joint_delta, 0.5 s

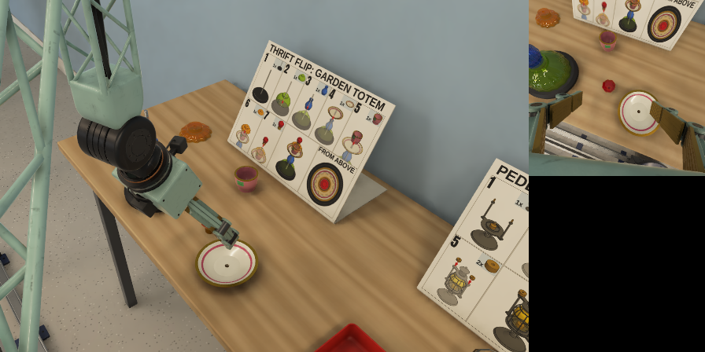R joints -24 50 134 -144 29 6, 665 183 85, 43 -12 -90, -28 -96 -1, 158. Torso joints 228. Base. Camera 41 -187 807, 72 26 -64, 35 -94 1

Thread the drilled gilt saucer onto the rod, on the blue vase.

R551522550417562549501
